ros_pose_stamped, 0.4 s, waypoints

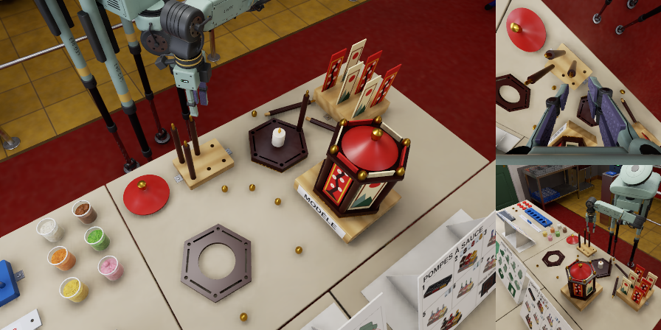R 556 -204 239, 0 1 -100, -37 93 0, 33. Base. Camera 1018 -648 902, -30 46 -84, 82 57 2
pose: {position: {x: 0.5559, y: -0.2035, z: 0.2386}, orientation: {x: -0.186, y: 0.983, z: 0.002, w: 0.002}}
gripper: {position: 0.0332}
base: {forward: 0.0000, left: 0.0000, turn_left: 0.000}

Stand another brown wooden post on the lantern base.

pose: {position: {x: 0.5464, y: -0.2234, z: 0.1919}, orientation: {x: -0.186, y: 0.982, z: 0.000, w: 0.000}}
